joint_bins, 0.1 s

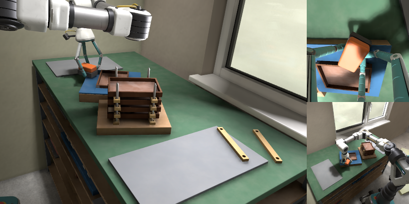R joints 69 74 -64 107 -100 103 -114, 428 -400 859, -11 -14 -98, 81 -59 0, 37, tips 0 -40 199, 7 16 194, -2 17 193. Torso joints 295. Base. Camera -738 -484 1290, 88 -17 -44, -15 -99 8

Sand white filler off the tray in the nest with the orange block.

128 128 128 123 127 129 126 33 128 128 128 128 128 128 128 128 128 128 128 128 128
